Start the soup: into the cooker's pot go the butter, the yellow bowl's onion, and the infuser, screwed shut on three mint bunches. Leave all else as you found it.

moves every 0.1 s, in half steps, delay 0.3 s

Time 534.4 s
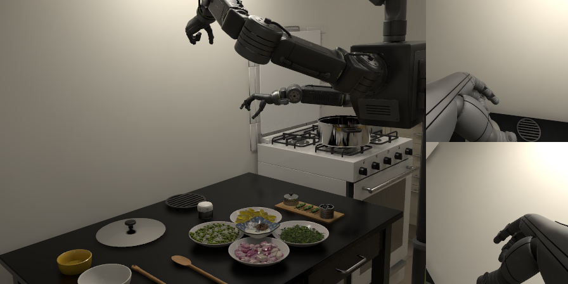C513 R535579725435576506427436522042t512504606i515577607m504541586r491541588l480546586e654566704 L492504630522577561594501466029t512490605i512432605m505464563r492466555l482467549e529503530

Rr500501497l500500497
Lt500501500i501498501m500500501
Rm500500499r500500499l500500499 Lt500506501i502493501m499499511
Lt500513500i504486500m499486530
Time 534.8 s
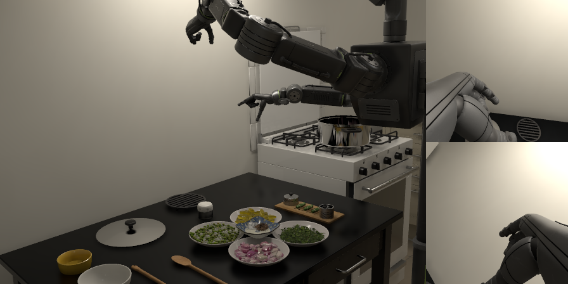C513 R535579725435576506427436522060t512490603i513589604m505537565r491533557l482532552e654566704 L492504630522577561594501466029t512490605i512432605m505464563r492466555l482467549e529503530

Lt500517499i505485499m500460540
Lt500515498i505487498m501450531
Li504492498m501463513
Li502496499m501479501
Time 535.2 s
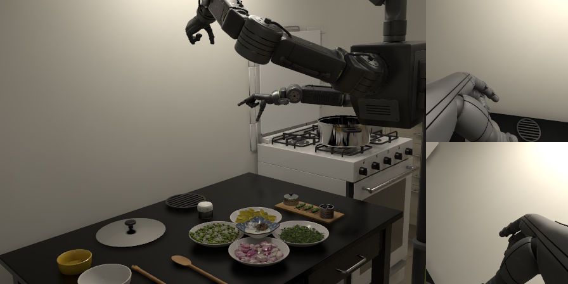C513 R535579725435576506427436522060t512490603i513589604m505536562r492534556l482532551e654566704 L492504630522577561594501466039t512495605i514425606m504463575r492466555l482467549e529503530

hold
Rt500502501 Li500501501m500499500l500501501
R512510492496502499500t500511501i500494501 L513516502500502500500t500496501i500508501m500505500
R529526485491506498500t500516501i500489501 L527542507500508500500m500505500
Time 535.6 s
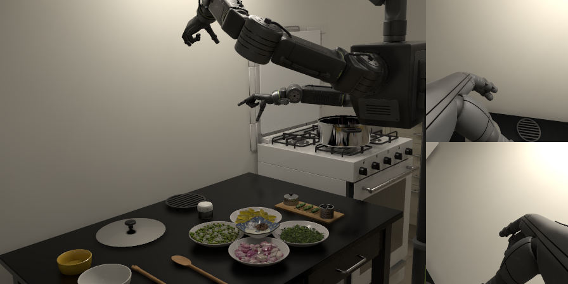C513 R535579725435576506427436522060t512490603i513589604m505536562r492533556l482533551e654566704 L492504630522577561594501466080t512510603i520411604m505415606r492466555l482467549e529503530

R550550473482510497500i500489501 L541570513500512500500t500494501m500505500
R568572463476514495500t500511500i500488500 L553588518500516500500t500495501i500499500m500501500l501500499
R583588455469518493500t500511500i500487500 L563606521500518500500t500496501i500499501m500501500r500500499
R594598452465520494500t500513500i500488500 L572622525500520500500t500499500i500501500m500501500r500500499l501500500e495538485
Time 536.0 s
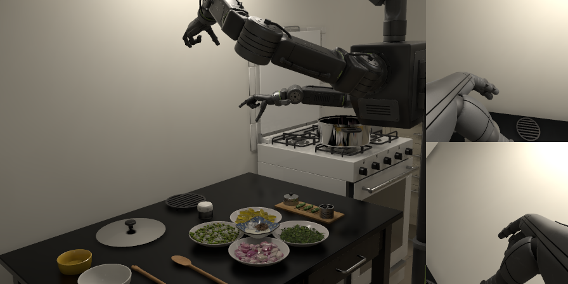C513 R536580724436576505427436524048t512499605i513583605m505536562r492533556l482533551e655567703 L494506631523577560593500464078t512507604i520418605m505416605r492466555l482468550e529504530

R598604450462522492500t500511500i500488500 L576634526501522498500t500499500i500503500l500500499e495538489
R599608448462522492500t500503500i500495500l500500499 L581640526501524498500r500500499l500499499e493538496
R599608448462522492500t502515496i502482496m500500498r500500498l500500498 L581642526501524498500e490536507
R599608446462522492500t501500500i500497500m500500501r500501500l501500500 L581642528500524500500t500501500i500499500r500500501l500500501
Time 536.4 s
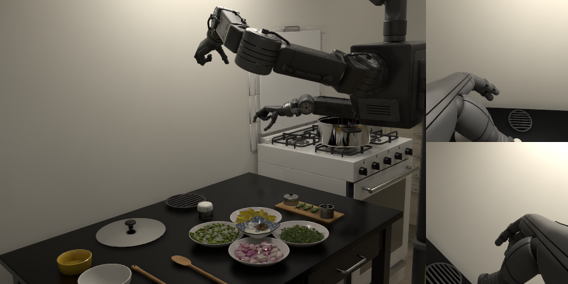C513 R548594717438579498428444540026t512513605i513567605m505536562r492533556l482533551e666579696 L503523634528577558590501456072t512503605i520417606m505418605r492466555l482468550e528510526

R599608446462522490500t501507499i501493499m500501500l501500500 L583642528500524500500
R601610445462522490500t501516495i502485495m500500499r500501498l500501499 L583642528500524500500
R601610447462522490500t500503500i500497500m500501500r500499500l500501500 L583640526499524498500
R601610447462522492500t499493502i498507502m500500501r500499501l500500501 L581640526499524498500
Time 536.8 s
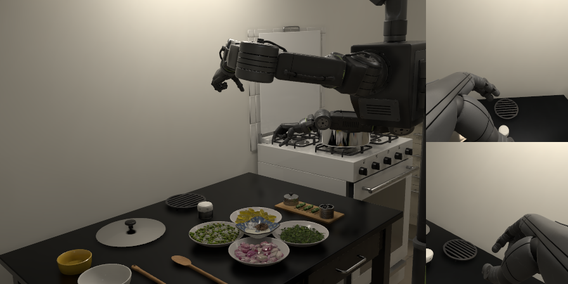C513 R565612709441580489432458560008t513525603i514553604m505536561r492534555l482533549e680588684 L516547639536576554583501444070t512502605i520420605m505418605r492466554l482467549e527516526

R599608448464522492500r500500501l500500501 L581640528501524498500
R599610448464522492500 L581642528502524499500e485572561
R590612451466520491500t500497500 L581642528502524499500
R577616459471516492500i500501500 L581642526500524500500
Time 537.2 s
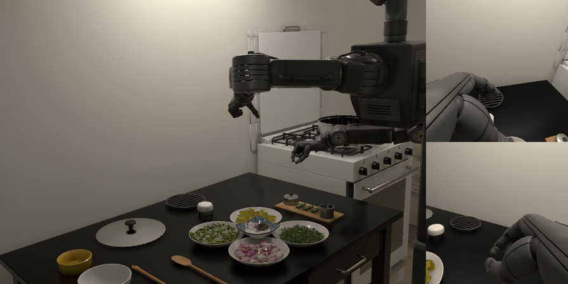C513 R581630700443579478439476576003t513528603i514550604m505537562r492533555l482533550e692592670 L529570643543576548575500433072t512503605i520419605m505418605r492466555l482467550e524524532

R556604471480512495500 L581640528500524500500
R532586482 L581640528500522500500
R514558492 L581640528500522500500
L581642526500522500500
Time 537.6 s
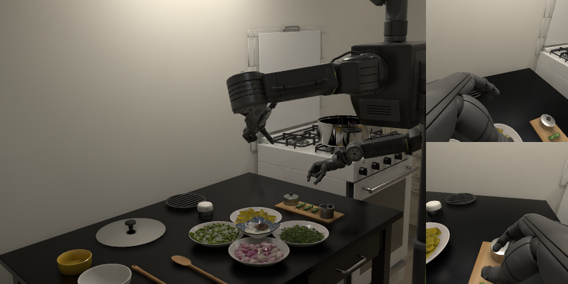C513 R596648692443576470448495585015t513520605i512558605m505537563r492534555l482533550e700593660 L543594648550576542564500424072t512503605i520419605m505418605r492466555l482467550e522538542

R501512498499500498500 L574630524502522499500
L564614521500518500500
L556596519500516500500
R502498499 L549584517500514500500
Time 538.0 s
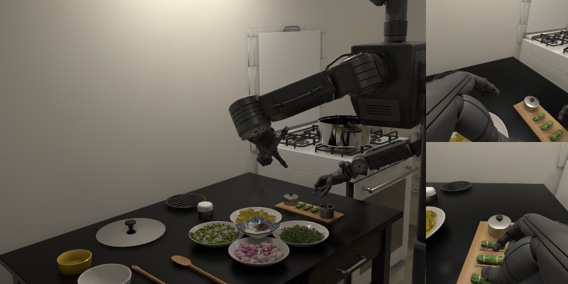C513 R600660690443575468450499587015t513520604i513558605m505537563r492534555l482533550e699594659 L556618653556575535553500416072t512503605i520419605m505418605r492466555l482467550e524555552

L537562512
L521536506
L509514502501502502500
hold
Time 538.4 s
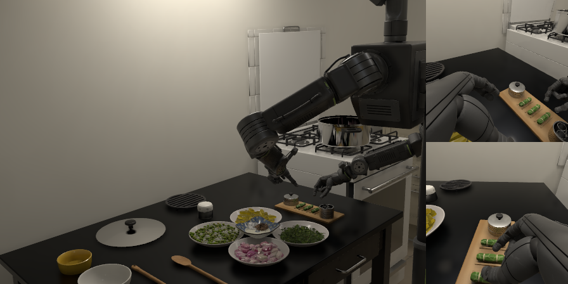C513 R600661689443576468450500587015t513520604i513558605m505537563r492534555l482533550e699594659 L566636657560575529544500410072t512503605i520419605m505418605r492466555l482467550e530567561

hold
L499498498
hold
hold
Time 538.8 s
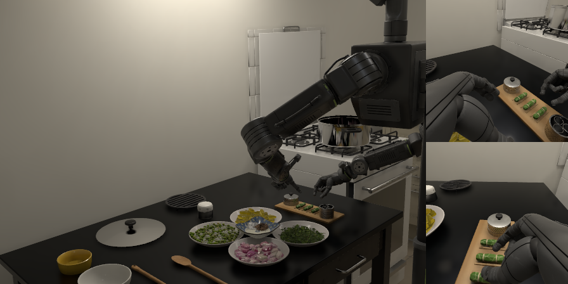C513 R601661690443576468450500587015t513520604i513558605m505537563r492534555l482533550e699594659 L569641658560575528542500409072t512503605i520419605m505418605r492466555l482467550e532571563

R499498498 L499498496
L497498497
R498498499
hold
R499500498
L501500498
hold
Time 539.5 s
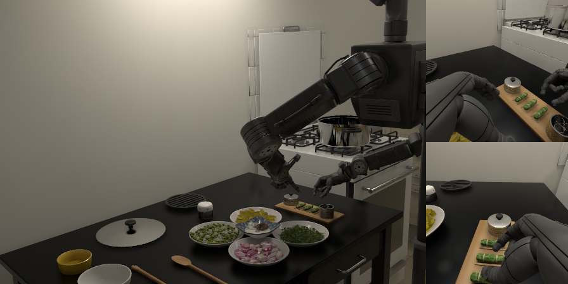C513 R600661690443576468450500587015t513520604i513558605m505537563r492534555l482533550e699594659 L568640657560575528542500409072t512503605i520419605m505418605r492466555l482467550e532570563

R502500499500498500500
R505504503500486500500
R506514507501476498500
R508534506503470495500
R508552506503472495500
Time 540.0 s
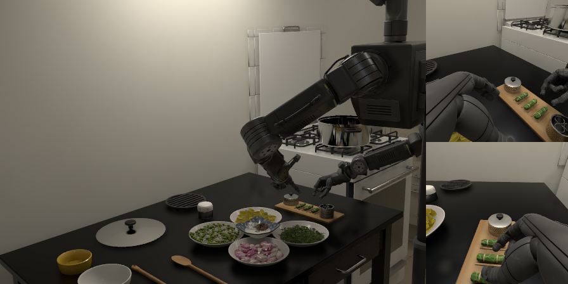C513 R600661690443576467450500586015t513520604i513558605m505537563r492534555l482533550e699594659 L568641657560575528542500409072t512503605i520419605m505418605r492466555l482467550e532570563

R506556505503480497500
R502550501
R501540498
R501530498
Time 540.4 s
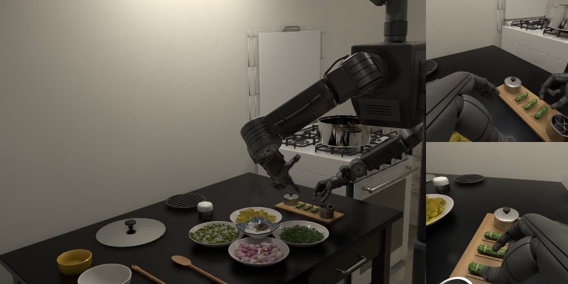C513 R601667690450577460437500577015t513520604i513558605m505537563r492534555l482533550e696589674 L568641658560575528542500409072t512503605i520419605m505418605r492466555l482467550e532570563

R501518498
hold
hold
R499500498
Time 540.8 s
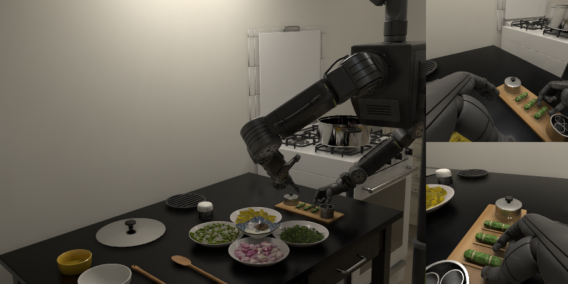C513 R601674690452577459435499576015t513520604i513558605m505537563r492534555l482533550e689588679 L568641657560575528542500409072t512503605i520419605m505418605r492466555l482467550e532570563

hold
Rt500501500i500499500
Rt500505500i500495500
hold
Rt500505500i500494500
Rt500504500i501494500
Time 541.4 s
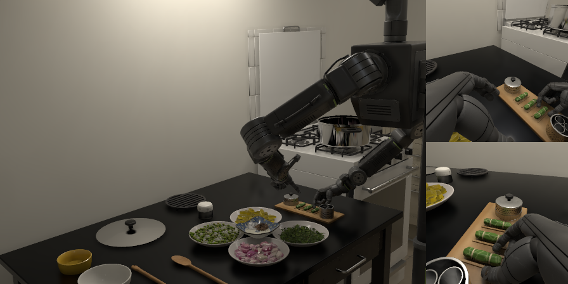C513 R601675690452577459435500576014t513521604i513558605m505537563r492534555l482533550e688589679 L568641657560575528542500409072t512503605i520419605m505418605r492466555l482467550e532570563

Rt500504500i501494500
Rt500504500i501494500
Rt500504499i500495498m500500499
Rt500507498i501492497m500500497r500500498l500500498
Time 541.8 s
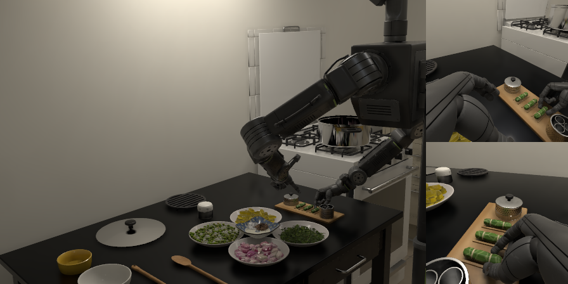C513 R601675690452577459435500576006t513526605i513551606m505537562r492534555l482533550e688589679 L568641657560575528542500409072t512503605i520419605m505418605r492466555l482467550e532570563

R501486496l501500498
R501464496504498499500t500508498i501490497m500500497r500500498
R501442489516488497500t500506499i501492498m500500497r500500498l501500498
R503432482536474496500r500500498
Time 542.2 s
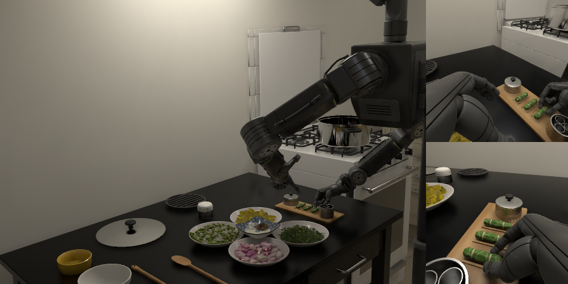C513 R601675690452577459435500576004t513527605i513551606m505537561r492534554l482533549e688589679 L568641657560575528542500409072t512503605i520419605m505418605r492466555l482467550e532570563

R505430476557460494500l500500498
R506434471571452494500t501507498i501494498r500501499
R507440469577448494500
R508446464579444493500t501508498i501493498m500500499r500501499
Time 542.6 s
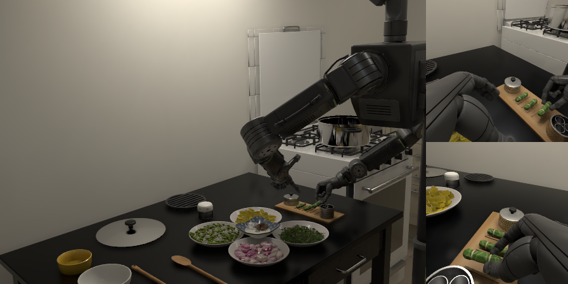C513 R601666689457583464428492569004t512526605i513549606m505537558r492534552l483533547e694588676 L568641657560575528542500409072t512503605i520419605m505418605r492466555l482467550e532570563

R508452464581444493500t501508498i501492498l500501499
R508458464581444493500t501509497i501491497m500500498r500500498
R509468466581444493500m500500498r500501498l500501499
R509476466581444491500m500500498
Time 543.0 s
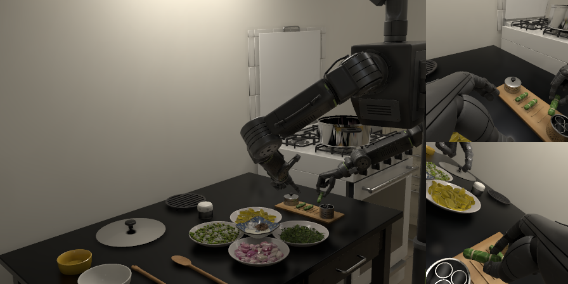C513 R603657685467594492411472536004t513527605i513550606m505537557r492535551l482533546e702587670 L568641657560575528542500409072t512503605i520419605m505418605r492466555l482467550e532570563

R507488469583444490500l500500499
R508498471581444491500
R509506472581444493500
R509510474577446492500t501507498i501494498
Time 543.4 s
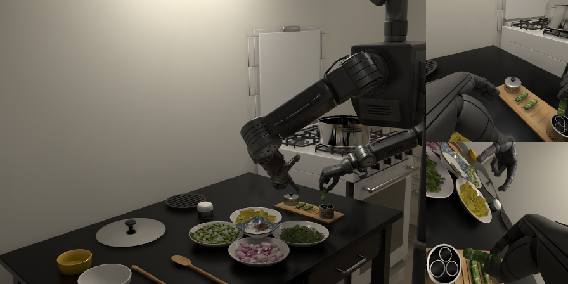C513 R604651680469591527405470492004t513527604i513549606m505537555r492536549l482534545e706586667 L568641657560575528542500409072t512503605i520419605m505418605r492466555l482467550e532570563

R510512478567452493500i501493498
R508510483553464495500i501494498m500500501l500500501
R505506490534476496500t501506499r500499501
Rm500500502
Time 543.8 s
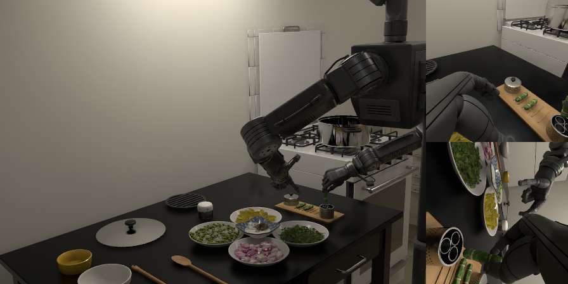C513 R605652677460574554413488452004t513527604i513549606m505537555r492536549l482534544e708586665 L568641657560575528542500409072t512503605i520419605m505418605r492466555l482467550e532570563

Rr500499502l501500501
Rt501507498
hold
hold
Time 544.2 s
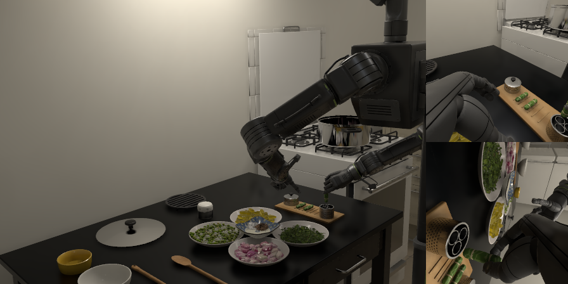C513 R606653676453563562421500439005t513526605i513549606m505537556r492535550l482534545e708586663 L568641657560575528542500409072t512503605i520419605m505418605r492466555l482467550e532570563

R499510498499500502500
R499520496499500504500
R499530496
R501532496
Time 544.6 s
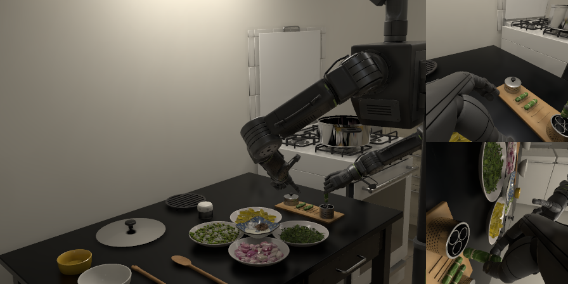C513 R606653676453563562421500439004t513527605i513550606m505537557r492535551l482534546e708586664 L568641657560575528542500409072t512503605i520419605m505418605r492466555l482467550e532570563

R501532498
R501530498
R501530498
R501526498
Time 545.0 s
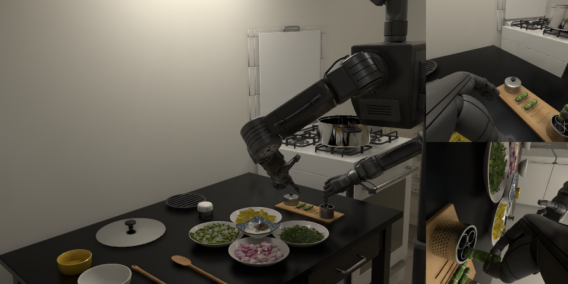C513 R606657676452563561421498439004t513527605i513550606m505537557r492535551l482534546e707589659 L568641657560575528542500409072t512503605i520419605m505418605r492466555l482467550e532570563

R501518498
hold
hold
hold
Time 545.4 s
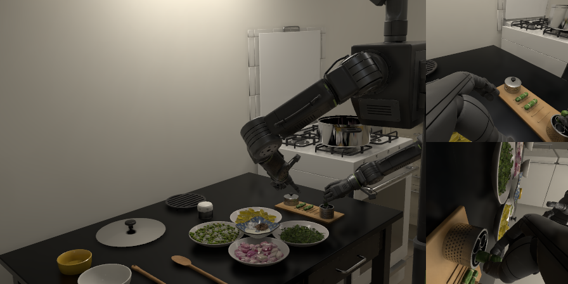C513 R606662675452563561421498439004t513527605i513550606m505537557r492535551l482534546e705591655 L568641657560575528542500409072t512503605i520419605m505418605r492466555l482467550e532570563

R501500498t500505499i500495499
Rt500502500i500498500
Rt500499500i500501500
Rt500499500
Rt500498499i500502499
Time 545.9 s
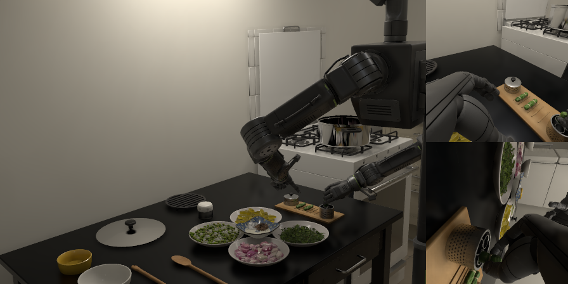C513 R606663675452563561421498439004t513527605i513550606m505537557r492535551l482534546e705592655 L568641657560575528542500409072t512503605i520419605m505418605r492466555l482467550e532570563

Rt500498500i500502500
Rt500494500i499507500m500500501r500500501l500500501
Rm500499503r500500502l500499502
Rt500497500i500505500m500499503r500499503
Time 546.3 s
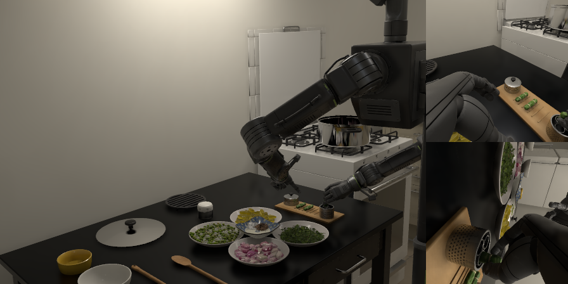C513 R606663675452563561421498439007t513525605i513551606m505537557r492535551l482534546e705592654 L568641657560575528542500409072t512503605i520419605m505418605r492466555l482467550e532570563

Rm500499503l500499502
Rm500500502l500499502
Rm500500502r500500502
R502496499
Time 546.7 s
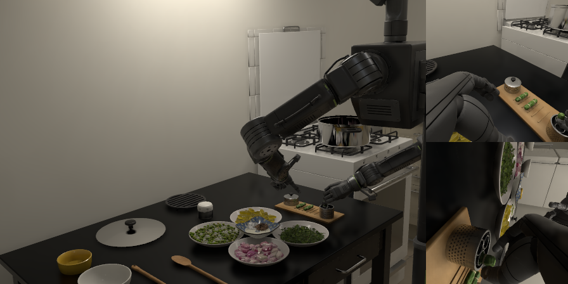C513 R606663675452563561421498439015t513520605i512558606m505536559r492534553l482533547e705592654 L568641657560575528542500409072t512503605i520419605m505418605r492466555l482467550e532570563

R506478492498502501500l500500501
R511460488492504502500
R507452496476516503500
R499456511456530505500
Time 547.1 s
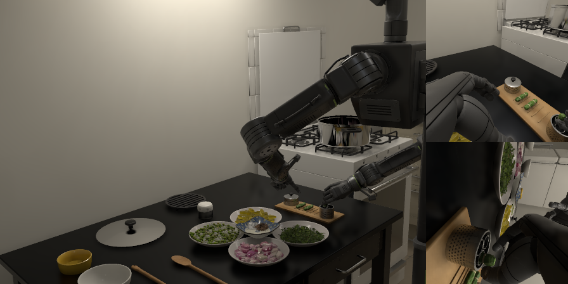C513 R606663675452563561421498439015t513520605i513559606m505536562r492534555l482532549e705592654 L568641657560575528542500409072t512503605i520419605m505418605r492466555l482467550e532570563

R489466526439542505500
R484476536429548506500
R479482544424550505500
R480486545421552507500
